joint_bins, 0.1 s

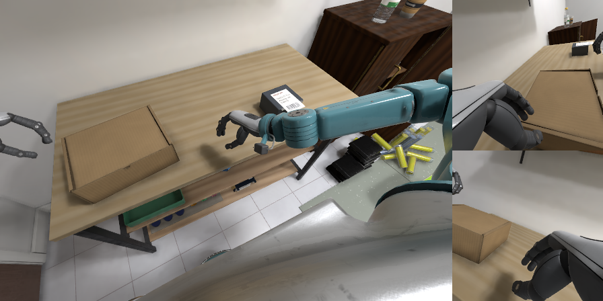R joints 75 71 -100 136 3 -40 106, 433 -165 111, 19 47 -86, 96 7 26, 30, tips 15 24 124, 21 69 125, 4 69 125. L joints 73 46 -53 58 108 -76 -30, 579 292 161, -26 -36 -89, -75 66 -4, 29, tips 15 -25 124, 21 -70 125, 4 -69 125. Torso joints 291. Base. Camera 137 -30 533, 50 -24 -83, -42 -91 0

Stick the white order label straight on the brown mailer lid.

128 128 128 128 128 128 128 81 128 128 128 128 128 128 128 128 128 128 128 128 127 128 128 127 79 128 128 128 128 128 128 128 128 128 128 120 119 128
